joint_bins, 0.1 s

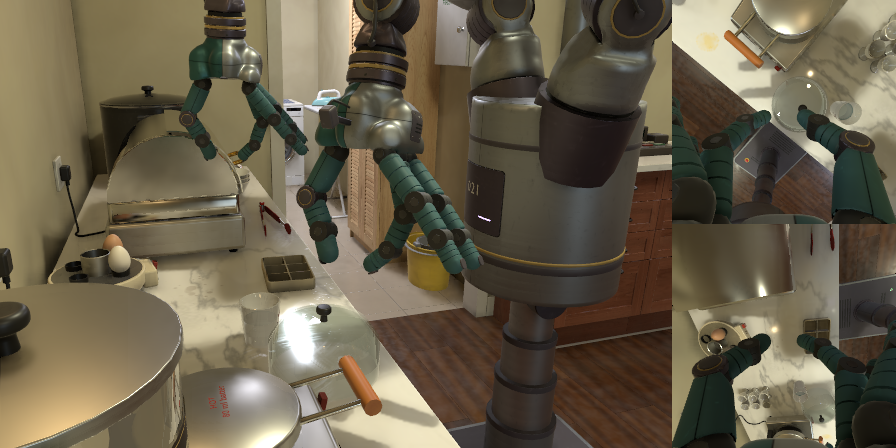R joints 13 39 24 103 -53 55 -128, 682 -206 1187, 3 -11 -99, -98 17 -5, 45, tips 0 -38 232, 37 164 207, 0 35 235, -37 161 210. L joints -25 34 -38 130 -49 10 172, 568 318 1121, 19 17 -97, 66 -75 0, 45, tips 0 38 232, 37 -164 207, 0 -35 234, -37 -164 206. Torso joints 332. Camera 813 1043 1400, -28 -91 -30, -96 29 0

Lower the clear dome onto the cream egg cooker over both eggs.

135 121 129 138 129 121 125 57 128 128 128 128 128 128 128 128 128 128 128 128 120 139 123 126 142 123 128 57 128 128 128 128 128 128 128 128 128 128 128 128 129
